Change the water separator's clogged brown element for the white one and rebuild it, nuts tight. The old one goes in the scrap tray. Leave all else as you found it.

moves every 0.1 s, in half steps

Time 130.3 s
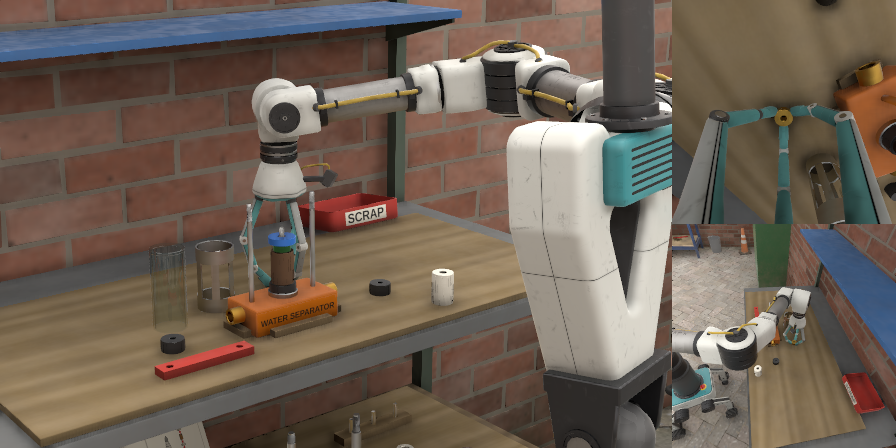C516 R474651683500600500463500407023t500482699i515508698m484509699e565566672

R501498498t500499500i501501500m499501500
Rt500499500i501501500m499501500
Rt500498500i502501500m498501500
Rt500495500i504502500m495502500
Rt500495500i505502500m496502500
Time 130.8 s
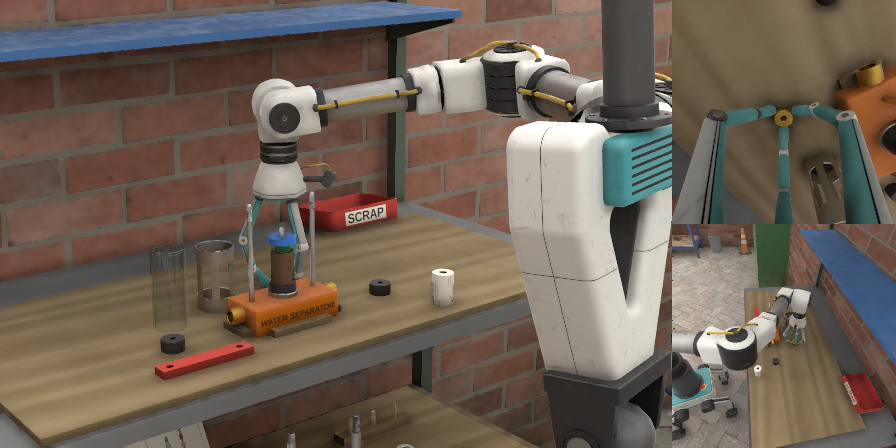C516 R474651683500600500464500407031t500478699i518510699m481511699e565566672

Rm497502500
Ri502501500
Ri501501501
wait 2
R501492496
R501486496t500499501
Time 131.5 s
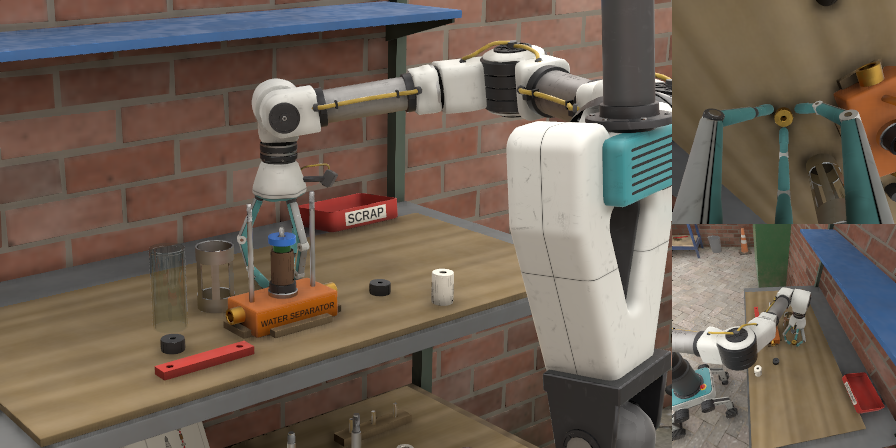C516 R474651683500600500464500407038t500475699i522513700m478513699e565566672

R501474496
R501460498499502502500t500497500i503502500m497502500
R500432496499514502500t500494500i506504500m494504500e504468500
R500404494500534500500i505503500e503454497
